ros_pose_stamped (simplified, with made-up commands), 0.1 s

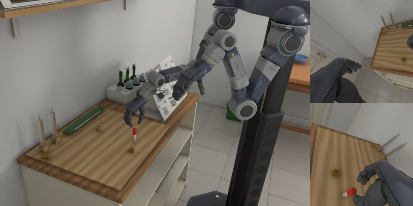R 557 -120 122, 0 0 -100, 99 15 0, 30, tips 15 24 124, 24 69 126, 6 69 125, -10 40 66, -21 39 59. L 428 146 384, 0 0 -100, -100 0 0, 96, tips 15 12 123, 21 -106 124, 4 -106 125, -13 -107 122, -28 -104 102. Base. Camera 924 1025 835, -34 -83 -45, -93 35 5
right_pose: {position: {x: 0.5566, y: -0.1203, z: 0.1216}, orientation: {x: 0.651, y: 0.759, z: 0.000, w: 0.001}}
right_gripper: {position: 0.0298}
right_thumb: {thumb_x: 0.0148, thumb_y: 0.0242, thumb_z: 0.1244}
right_index: {index_x: 0.0236, index_y: 0.0689, index_z: 0.1256}
right_middle: {middle_x: 0.0062, middle_y: 0.0691, middle_z: 0.1253}
right_ring: {ring_x: -0.0097, ring_y: 0.0404, ring_z: 0.0658}
right_little: {little_x: -0.0214, little_y: 0.0390, little_z: 0.0592}
left_pose: {position: {x: 0.4283, y: 0.1464, z: 0.3845}, orientation: {x: 0.707, y: -0.707, z: -0.001, w: 0.001}}
left_gripper: {position: 0.0960}
left_thumb: {thumb_x: 0.0150, thumb_y: 0.0120, thumb_z: 0.1231}
left_index: {index_x: 0.0211, index_y: -0.1057, index_z: 0.1242}
left_middle: {middle_x: 0.0040, middle_y: -0.1062, middle_z: 0.1253}
left_ring: {ring_x: -0.0126, ring_y: -0.1069, ring_z: 0.1215}
left_little: {little_x: -0.0282, little_y: -0.1044, little_z: 0.1022}
base: {forward: 0.0000, left: 0.0000, turn_left: 0.000}

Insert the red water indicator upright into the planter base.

right_pose: {position: {x: 0.5565, y: -0.1213, z: 0.1221}, orientation: {x: 0.651, y: 0.759, z: 0.001, w: 0.000}}
right_gripper: {position: 0.0296}
right_thumb: {thumb_x: 0.0148, thumb_y: 0.0247, thumb_z: 0.1244}
right_index: {index_x: 0.0241, index_y: 0.0688, index_z: 0.1259}
right_middle: {middle_x: 0.0059, middle_y: 0.0689, middle_z: 0.1252}
right_ring: {ring_x: -0.0098, ring_y: 0.0397, ring_z: 0.0651}
right_little: {little_x: -0.0215, little_y: 0.0393, little_z: 0.0593}
left_pose: {position: {x: 0.4281, y: 0.1460, z: 0.3846}, orientation: {x: 0.707, y: -0.707, z: -0.001, w: 0.000}}
base: {forward: -0.0001, left: -0.0001, turn_left: 0.000}
